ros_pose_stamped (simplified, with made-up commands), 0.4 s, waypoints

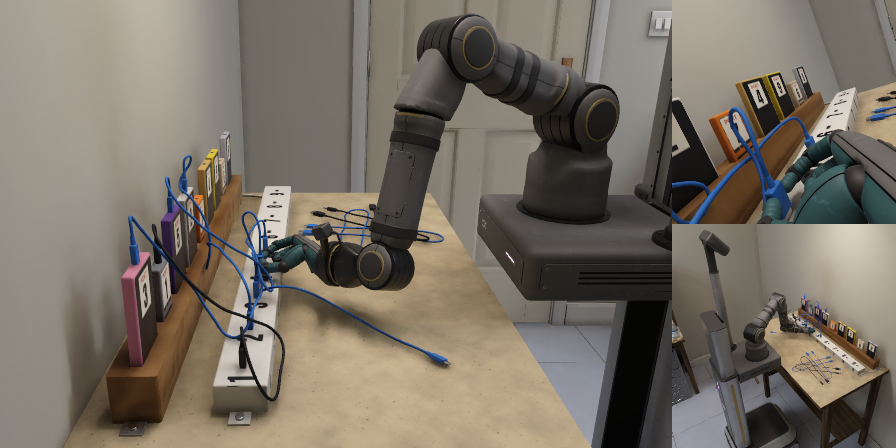R 559 90 869, 94 -2 -33, 1 -99 10, 5, tips 18 27 91, 15 51 92, 6 38 52. Base. Camera 472 986 1243, -3 -94 -33, -100 3 1
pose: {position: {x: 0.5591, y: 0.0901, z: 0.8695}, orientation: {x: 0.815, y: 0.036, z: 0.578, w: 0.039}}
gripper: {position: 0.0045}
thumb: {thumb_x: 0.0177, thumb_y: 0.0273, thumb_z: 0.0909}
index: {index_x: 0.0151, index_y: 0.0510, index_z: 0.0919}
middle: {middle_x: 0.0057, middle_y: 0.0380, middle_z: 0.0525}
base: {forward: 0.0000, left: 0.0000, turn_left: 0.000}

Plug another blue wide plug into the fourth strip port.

pose: {position: {x: 0.5594, y: 0.0907, z: 0.8595}, orientation: {x: 0.816, y: 0.037, z: 0.576, w: 0.039}}
gripper: {position: 0.0000}
thumb: {thumb_x: 0.0177, thumb_y: 0.0497, thumb_z: 0.0766}
index: {index_x: 0.0200, index_y: 0.0297, index_z: 0.0768}
middle: {middle_x: 0.0057, middle_y: 0.0380, middle_z: 0.0524}
base: {forward: 0.0000, left: 0.0001, turn_left: 0.000}
